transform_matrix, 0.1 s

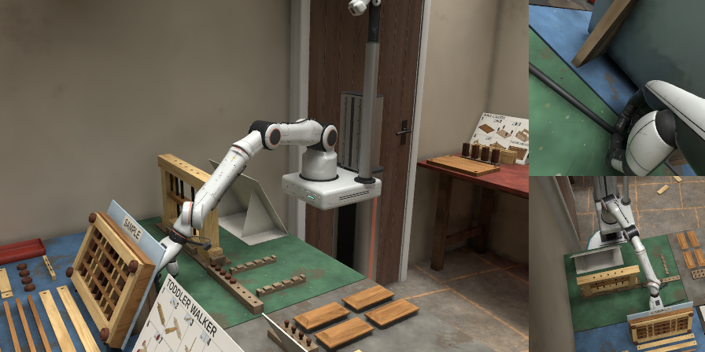R 880 197 758, 4 -14 -99, 99 12 2, 0, tips 24 51 154, 26 79 155, 9 62 99, -14 57 89, -30 56 80. Base. Camera 1351 1583 1595, -52 -81 -29, -84 54 0
matrix: -0.118 0.992 0.036 0.880 0.983 0.122 -0.135 0.197 -0.139 0.019 -0.990 0.758; gripper: 0.000; thumb: 0.024 0.051 0.154; index: 0.026 0.079 0.155; middle: 0.009 0.062 0.099; ring: -0.014 0.057 0.089; little: -0.030 0.056 0.080
base: 0.000 0.000 0.000

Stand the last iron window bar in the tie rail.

matrix: -0.118 0.992 0.036 0.880 0.983 0.122 -0.135 0.197 -0.139 0.019 -0.990 0.757; thumb: 0.024 0.054 0.153; index: 0.026 0.076 0.155; middle: 0.009 0.062 0.098; ring: -0.014 0.058 0.087; little: -0.030 0.056 0.079
